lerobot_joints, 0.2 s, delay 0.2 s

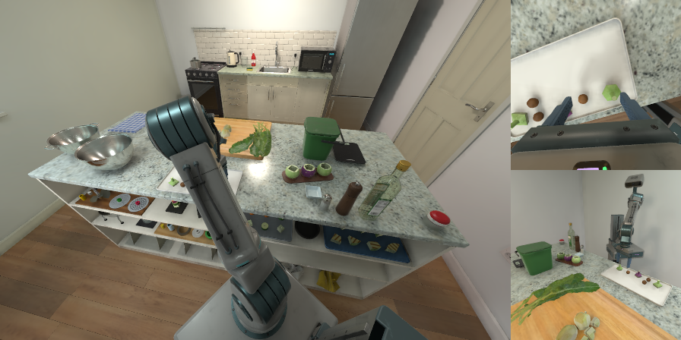R joints -2 29 -30 102 17 53 33, 525 -186 82, 0 -2 -100, -93 -37 1, 90. Torso joints 529. Base. Head -45 42. Camera -17 91 638, 53 -52 -67, -70 -71 0
{"j1.pos": -1.9, "j2.pos": 29.3, "j3.pos": -30.4, "j4.pos": 102.1, "j5.pos": 16.7, "j6.pos": 53.0, "j7.pos": 32.7, "grip.pos": 82, "t1.pos": 529.4, "forward.pos": 0.0, "left.pos": 0.0, "turn_left.pos": 0.0, "pan.pos": -44.6, "tilt.pos": 41.8}

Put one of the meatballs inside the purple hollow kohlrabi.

{"j1.pos": -4.2, "j2.pos": 31.8, "j3.pos": -28.3, "j4.pos": 100.0, "j5.pos": 17.9, "j6.pos": 53.0, "j7.pos": 35.0, "grip.pos": 82, "t1.pos": 529.4, "forward.pos": 0.0, "left.pos": 0.0, "turn_left.pos": 0.0, "pan.pos": -44.6, "tilt.pos": 41.8}
